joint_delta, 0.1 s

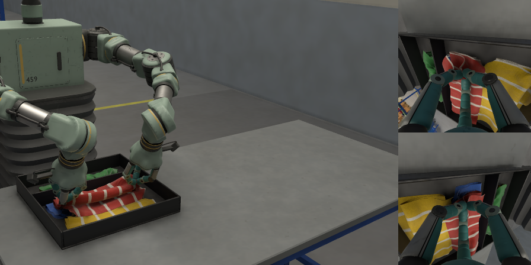R joints 89 11 -111 52 -99 115 29, 530 -115 64, -45 0 -89, -77 50 39, 0, tips 0 -4 146, 6 8 146, -8 1 140. L joints 88 9 -110 49 -101 117 27, 530 104 63, -46 0 -89, 77 50 -40, 2, tips 0 4 146, 3 -9 146, -13 -5 144. Torso joints 395. Base. Camera 1600 -496 655, -75 57 -34, 59 80 4

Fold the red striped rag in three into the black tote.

R490470481426504529439523t500523483i471478474m519493486 L488462474410503536428522t500476483i474522474m526512482 B500500500
